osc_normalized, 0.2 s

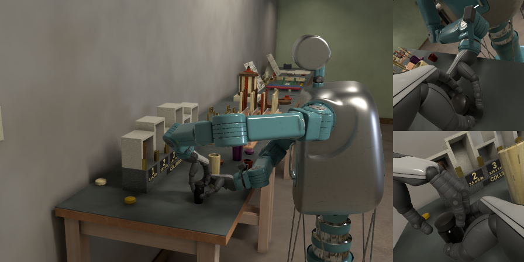R 470 199 26, 59 71 -39, 77 -64 1, 33, tips 16 22 124, 21 69 125, 5 69 125. L 467 208 63, 0 1 -100, 39 92 1, 48, tips 15 -15 124, 21 -78 125, 4 -78 125. Base. Camera 42 1526 612, 31 -92 -25, -95 -32 1

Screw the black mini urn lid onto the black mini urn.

[0.000, 0.000, 0.000, 0.000, 0.000, 0.000, 0.62, 0.000, 0.000, 0.000, 0.000, 0.000, 0.000, 0.000, 0.000, 0.000, -0.001, -0.006, 0.005, 0.004, -0.011, 0.590, 0.00, 0.000, 0.000, 0.000, 0.000, 0.000, 0.000, 0.000, 0.000, 0.000, 0.000, 0.000, 0.000]
